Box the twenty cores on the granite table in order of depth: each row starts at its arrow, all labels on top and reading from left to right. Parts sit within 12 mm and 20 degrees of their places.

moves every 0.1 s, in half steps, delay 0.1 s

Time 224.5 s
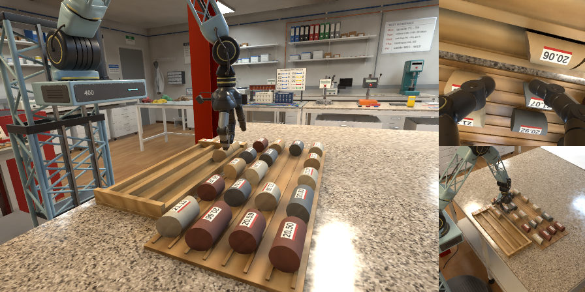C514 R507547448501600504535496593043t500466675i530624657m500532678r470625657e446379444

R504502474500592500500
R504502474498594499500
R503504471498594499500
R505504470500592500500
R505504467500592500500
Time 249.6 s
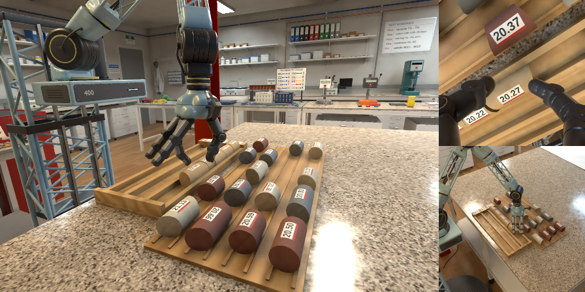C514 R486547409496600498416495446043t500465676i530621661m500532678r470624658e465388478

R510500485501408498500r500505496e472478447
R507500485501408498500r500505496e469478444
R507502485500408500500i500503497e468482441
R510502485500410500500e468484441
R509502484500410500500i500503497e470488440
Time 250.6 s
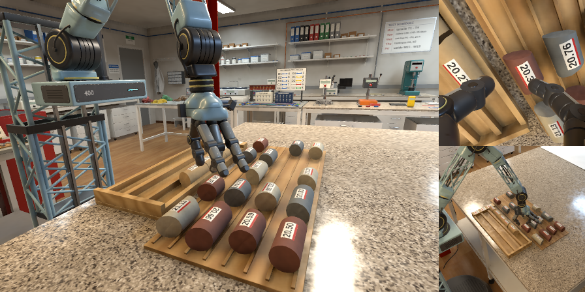C514 R491548400502600497561496421044t500465676i530616664m500532678r470623658e451381450

R515506476501442498500
R513506479501464498500
R509502487500484500500i500505496
Ri500504496
hold
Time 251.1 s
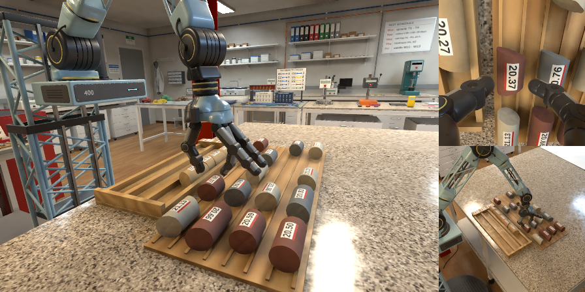C514 R495549395504600498590496457044t500465676i530621660m500532678r470623658e447383439

Ri500504496
R498502499t500499500m500502500
R500514500
R499528502
R499538502t500499500
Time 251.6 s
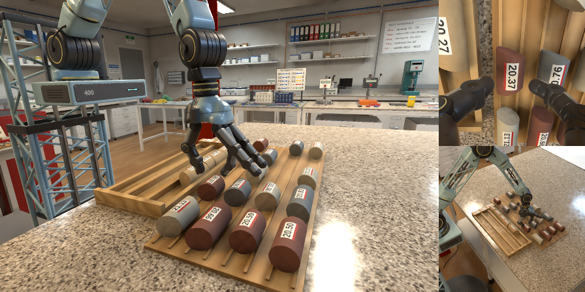C514 R495550395504600498590496456045t500465676i530621660m500533678r470623658e448384439

R500540500i500505496
R500534500
R500524500i500503497
R501510498
hold
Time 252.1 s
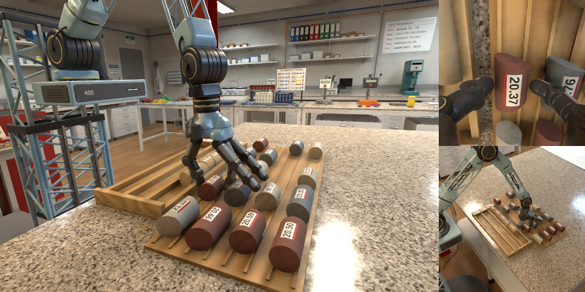C514 R495559395503600498590496456047t500464676i530625657m500534678r470623658e452389436

hold
Rt500502500m500498500
Rt500505500m500495500
hold
Rt500500499m500499500
Rt500509497i500497503m500485495r500499500
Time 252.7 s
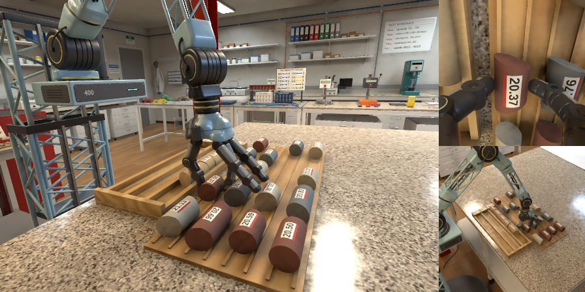C514 R495559395504600498590496456043t500466676i530625657m500532679r470623658e452390435

Rt500520494i500493506m500470489r500496503
Rt500528490m500460482r500493506
R499492502i500492506m500462484r500493505
R499480502t500527490i500492506m500461483r500494504
R497456500i500492506r500495504
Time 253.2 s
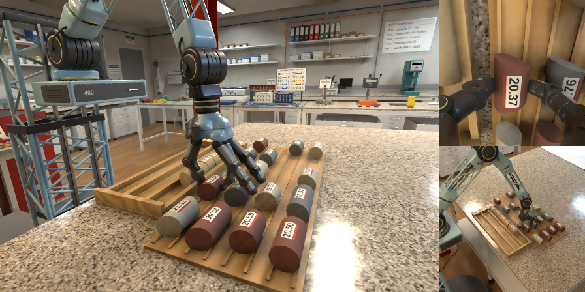C514 R495559395504600498590496456039t500467675i530617663m500529677r470613666e452389436

R487438500i500492505r500492505
R456430499i500492505r500492505
R421440503i500492505r500495503
R400464504i500492505r500496502
R398488505i500492505r500496502
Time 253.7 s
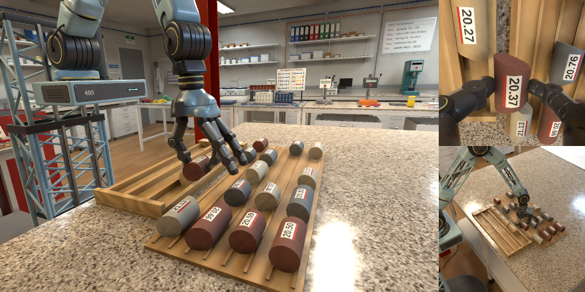C514 R484545395504600498590495457039t500467675i530605671m500529677r470604672e442378439

R421504503
R448506503r500496502
R473502501
hold
R500498500i500500499r500498501
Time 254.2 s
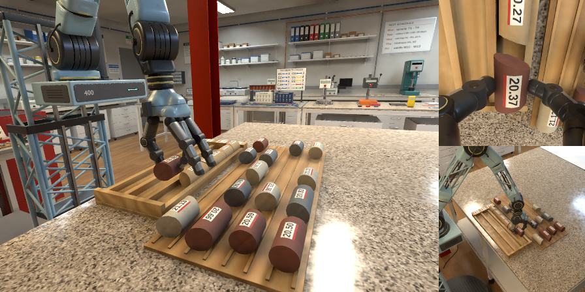C514 R469545396504600498590495456039t500467675i530598675m500529677r470599675e432373436

hold
R500500503
R503512505502500501500i500497501r500498500
R507526511
R510538513
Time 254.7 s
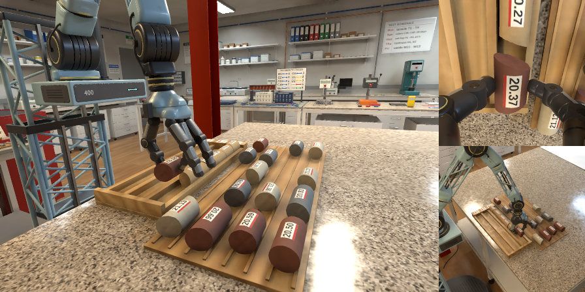C514 R469547397503600499590497456039t500467675i530597675m500529677r470596676e433374436

R510542516r500499501
R507542516
R507536514
R505526510
R502516507
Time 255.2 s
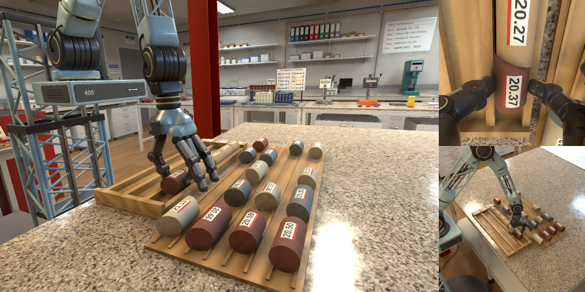C514 R471558400503600499590497456039t500467675i530595676m500529677r470595676e440381432

R502508504
R500502503
hold
hold
R500498500500500500500
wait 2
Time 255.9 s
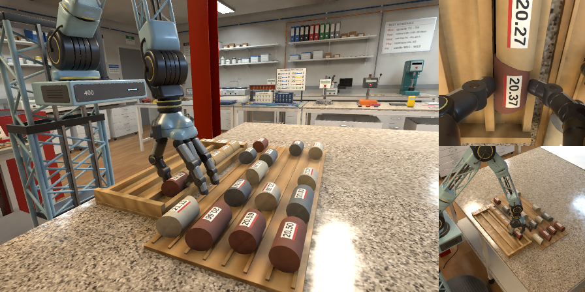C514 R471559401503600499590497456038t500468675i530595676m500529677r470595677e441382432

hold
R500500500t500516496m500475492
Rt500503499m500495499
R500494500t500499500m500501500
R502478501
R506458508
R517436523
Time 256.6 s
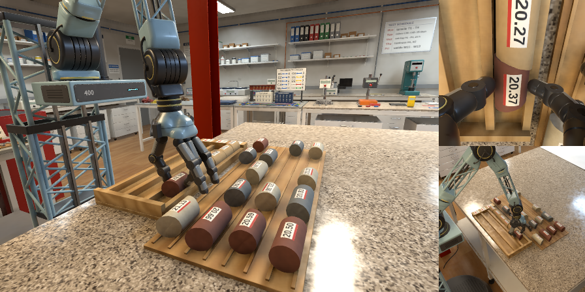C514 R471558401503600499590497456041t500466675i530595676m500531678r470595677e440381433

R533434544i500513493m500501500r500513493
R552452568t500499500i500517491m500502500r500520488
R566478586i500517490r500521487
R574494592500500500500i500516489r500516489
R573502594t500499501i500513490r500512491
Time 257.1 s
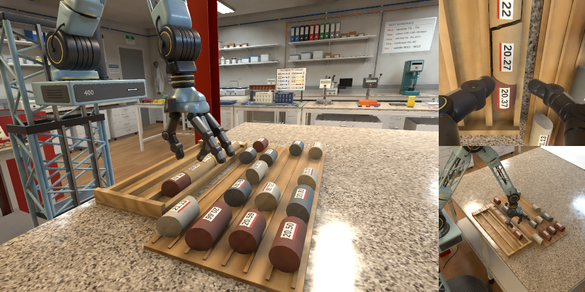C514 R481545414503600499590497456042t500466675i530610668m500532678r470612667e440373449

R571504592i500510492
R571506592i500506495r500504496
R573506594i500504497r500502498
R573504594r500502498
R571504592r500505496
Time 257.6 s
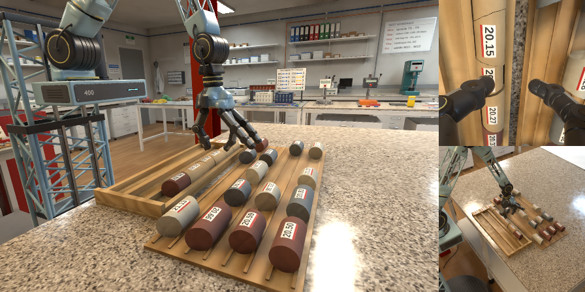C514 R499546438503600499590497456044t500465676i530624657m500532678r470622660e450375466

R571504592
R571504592r500502498
R573504594
R572506591
R572506591
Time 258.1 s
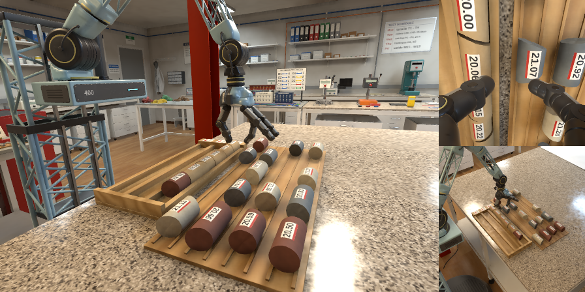C514 R518547462503600499590497456044t500465676i530625657m500532678r470625657e458380484

R571506592e524528568
R571504592e522530566
R568504590e520530559
R560504575500500497500e517528548
R543504555e513520534
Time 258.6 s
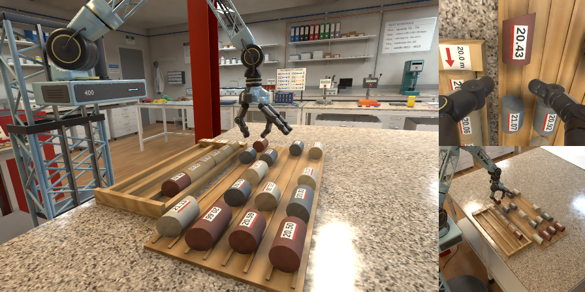C514 R536548485502600498590497456044t500465676i530625657m500532678r470625657e465388500

R525502535e507512519
R513500516e503504508
Re500502503
hold
hold
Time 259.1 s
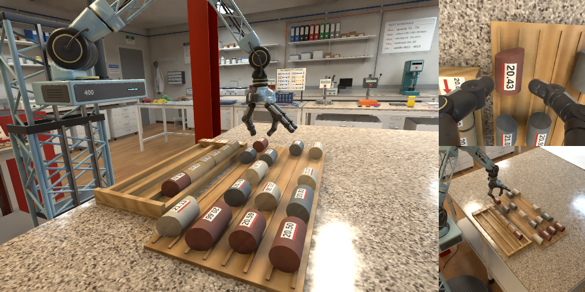C514 R542549494503600498590496456044t500465676i530625657m500532678r470625657e467391506

R497512500t500499500m500502501
R494528500
R494540500500498500500
R498542499
R500534500
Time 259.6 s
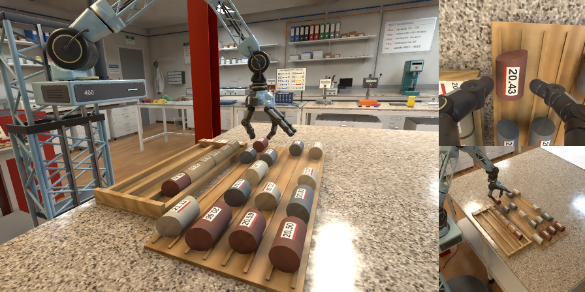C514 R541554494503600498590496457046t500464676i530625657m500534679r470625657e468394506

R500524500
R500512500
hold
hold
hold
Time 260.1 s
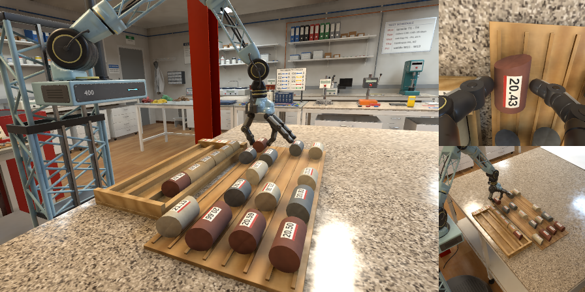C514 R541559494504600498590496457046t500464676i530625657m500534679r470625657e471397505

Rt500504500m500495500
Rt500506500m500494500
Rm500494500
Rt500505499i500499501m500492498r500499501
Rt500514495i500496504m500476491r500494505
Rt500524491i500493506m500463484r500493506
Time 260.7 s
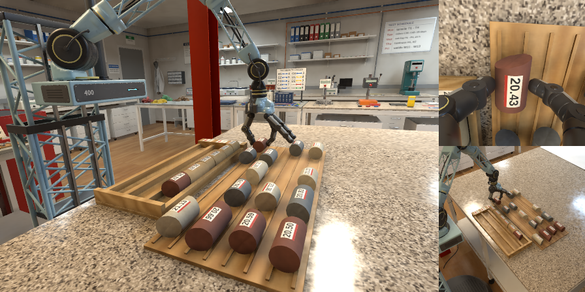C514 R541559494504600499590496457042t500467677i530625657m500532679r470625657e471397505

R500496500t500527490i500492507m500459482r500493506
R498486499t500528490i500490508r500492506
R500470497i500492506r500492506
R498452496m500460482r500492506
R489436485i500496503r500492505
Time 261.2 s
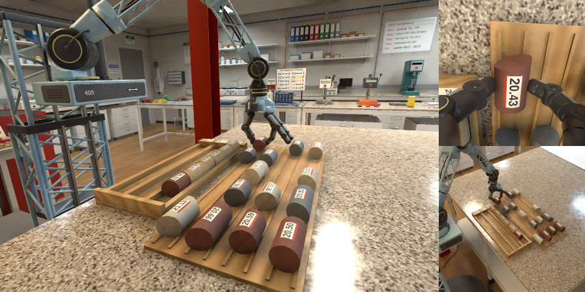C514 R541557494504600499590496457038t500468676i530613667m500529678r470614666e470396505

R472428463i500497502r500492505
R454436437
R443458419r500493504
R438482413
R435496410
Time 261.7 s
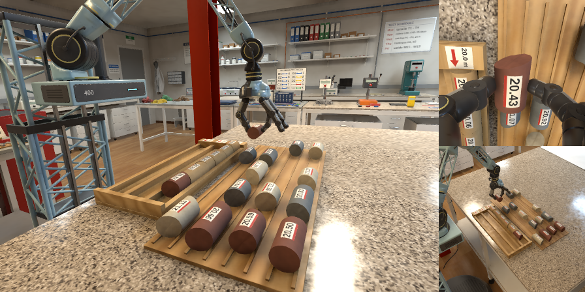C514 R533542482504600499590495457038t500468676i530608670m500529678r470604672e460383498

R435500407i500499500r500497501
R432500407
R433500409i500498501r500497501
R435502410i500495503r500496501
R436502409
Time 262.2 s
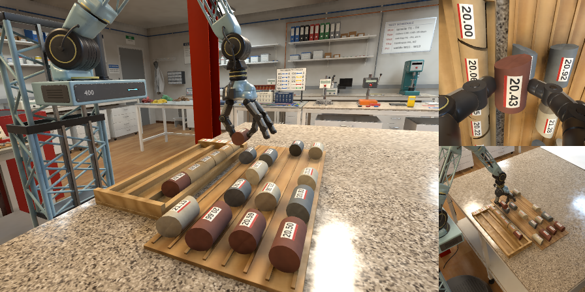C514 R517542459504600499590496457038t500468676i530606671m500529678r470598675e455377482

R433502409e480490443
R432502410
R434500412
R436500409
R435502407
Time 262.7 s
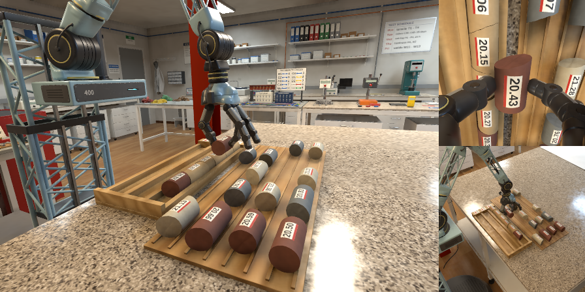C514 R500543436504600499590496457038t500468676i530602674m500529678r470594676e449374466

R433502409
R433502409
R433500409
R433502409499502502500
R435502410
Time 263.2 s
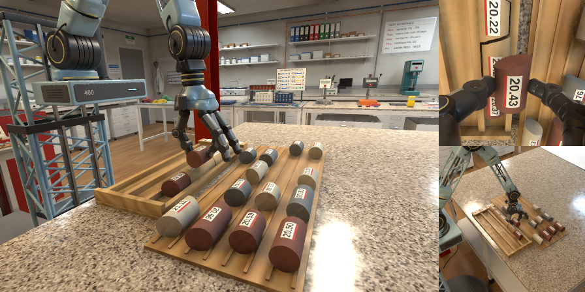C514 R484544412504600499590496457038t500468676i530602674m500529678r470594676e440373448

R434502412
R435502413
R440500417
R449500430
R465500449
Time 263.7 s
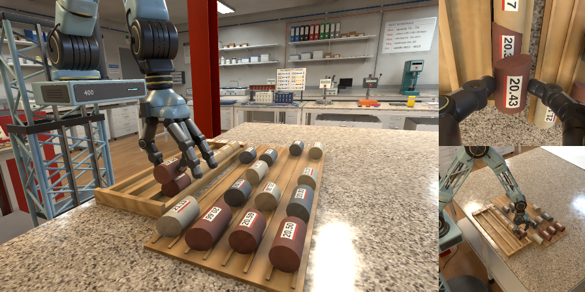C514 R468545389504600499590496457038t500468676i530602674m500529678r470594676e431374433

R479500472
R492498491
R498498499
hold
R500498500
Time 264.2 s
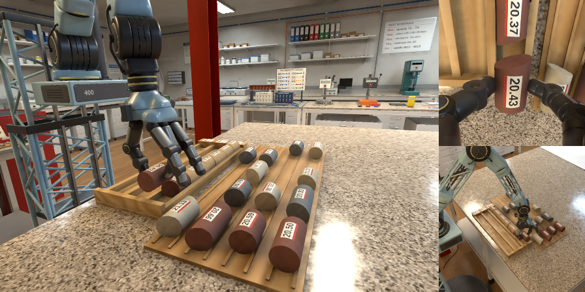C514 R463545382504600498590496457038t500468676i530602674m500529678r470594676e428375428

Ri500511493r500511494
Ri500514491r500515492
Ri500514491r500515492
Ri500511492r500515491
Ri500507494r500513491
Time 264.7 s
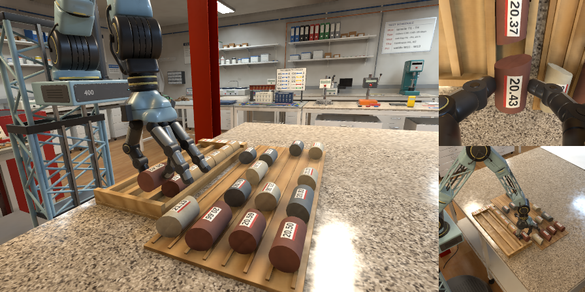C514 R463545382504600498590496457038t500468676i530616665m500529678r470609668e428375428

Rr500512491
Ri500505495r500509493
Rr500506495
hold
hold
R504508511
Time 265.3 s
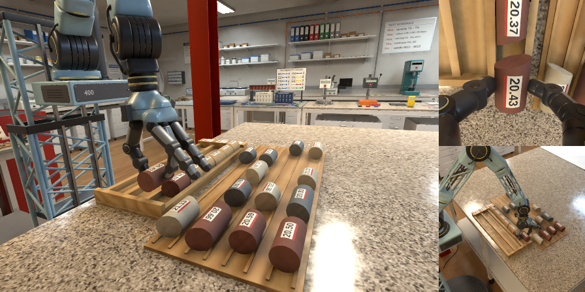C514 R463545382504600498590496457038t500468676i530618663m500529678r470624657e428375428

R509520521500498497500
R509534521
R505542512
R503544505
R502540501
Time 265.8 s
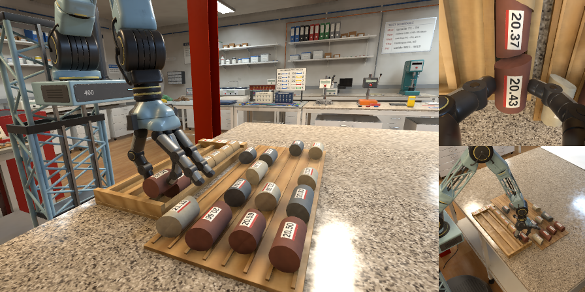C514 R464552385505600498590495457038t500468676i530618663m500529678r470624657e431378425

R500528500
R499520502
hold
R499502502
R500502500
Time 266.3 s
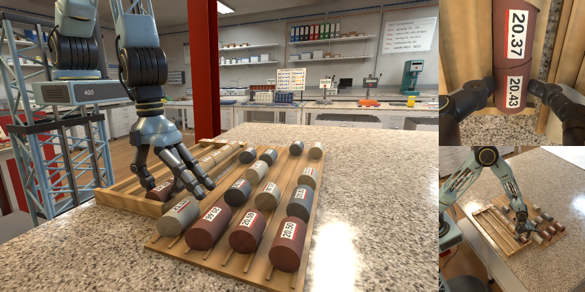C514 R464559386505600498590495457038t500468676i530618663m500530678r470624657e433383422

hold
R500504500t500521493i500504496m500469488r500501499
Rt500507498i500502499m500489497
Rt500499500i500501500m500500501r500499500
Rm500501500r500499501
Rt500499500
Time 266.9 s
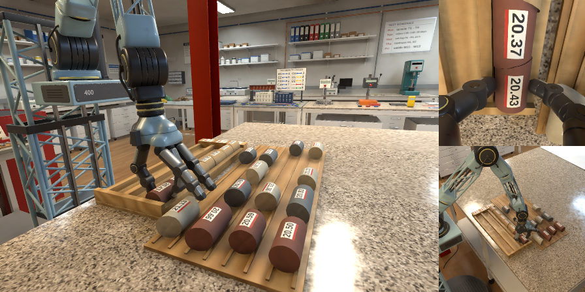C514 R464559386504600498590495457041t500468675i530618663m500532679r470624657e434383422

Rt500498500
R499500502m500499499
R499486502
R501468498t500498500
R516442487t500500501
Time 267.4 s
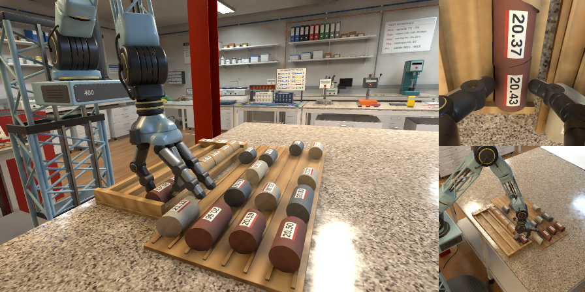C514 R464557386505600498590495457043t500466675i530617664m500532678r470624657e433383422

R535432475i500504497e496470541
R560446457i500506495m500501500
R579472441i500506495r500501500
R591492430500500503500i500504496
R592504429i500503497
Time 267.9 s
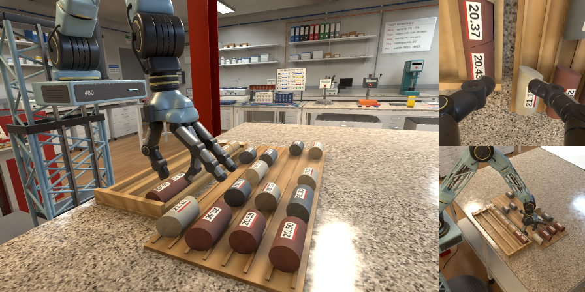C514 R478545376505600498590495457043t500466676i530622659m500532678r470625657e434379428

R594508433
R593508432500500500500i500505496
R593508432
R593508432500500500500i500503497
R591510433499500502500
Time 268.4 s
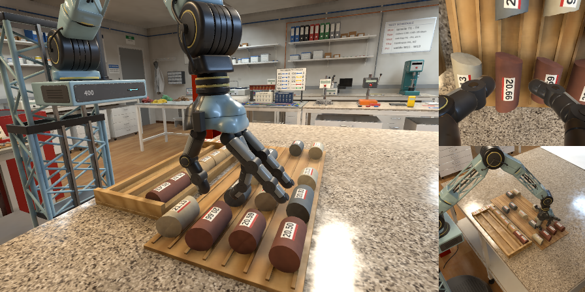C514 R502547359503600499590497457044t500466676i530625657m500533678r470625657e446394422

R591508433
R589508436
R580508440
R560506454
R540504468
